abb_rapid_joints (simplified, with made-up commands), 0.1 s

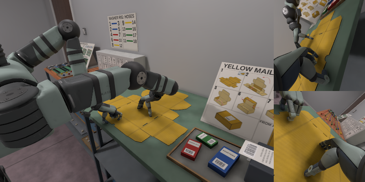R joints 96 -1 -2 42 -60 -39 -36, 563 -38 863, -13 6 -99, 8 100 5, 81, tips 12 -11 103, 18 89 104, 4 90 105, -11 90 102. L joints 124 -8 29 131 16 47 -5, 393 17 851, 9 -5 -99, -88 46 -10, 30, tips 13 -10 91, 13 -69 91, 5 -37 62, -9 -34 55. Torso joints 724. Base. Camera 79 -575 1317, 58 70 -41, 75 -66 -6
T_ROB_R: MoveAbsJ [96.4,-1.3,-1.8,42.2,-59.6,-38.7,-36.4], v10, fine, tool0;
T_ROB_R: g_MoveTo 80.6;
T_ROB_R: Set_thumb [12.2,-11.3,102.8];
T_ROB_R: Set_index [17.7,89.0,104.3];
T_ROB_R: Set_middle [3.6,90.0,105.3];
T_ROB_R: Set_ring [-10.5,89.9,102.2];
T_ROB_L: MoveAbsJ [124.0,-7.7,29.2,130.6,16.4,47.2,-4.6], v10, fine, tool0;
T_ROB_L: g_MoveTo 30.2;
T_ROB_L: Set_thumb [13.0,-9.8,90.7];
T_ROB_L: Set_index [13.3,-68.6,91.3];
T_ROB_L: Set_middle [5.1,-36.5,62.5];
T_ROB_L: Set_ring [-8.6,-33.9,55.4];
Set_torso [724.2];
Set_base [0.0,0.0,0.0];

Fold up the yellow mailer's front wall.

T_ROB_R: MoveAbsJ [93.2,-1.4,-0.7,39.9,-58.2,-41.0,-36.1], v150, fine, tool0;
T_ROB_R: g_MoveTo 73.4;
T_ROB_R: Set_thumb [17.3,-4.5,104.8];
T_ROB_R: Set_middle [3.4,90.8,106.8];
T_ROB_L: MoveAbsJ [123.6,-6.4,28.3,128.8,14.4,45.5,-7.6], v80, fine, tool0;
T_ROB_L: g_MoveTo 29.9;
T_ROB_L: Set_thumb [12.9,-9.6,90.3];
T_ROB_L: Set_index [13.3,-68.7,91.2];
T_ROB_L: Set_middle [5.1,-37.0,62.2];
T_ROB_L: Set_ring [-8.6,-34.4,55.1];
Set_torso [723.1];
Set_base [-0.1,0.0,0.0];
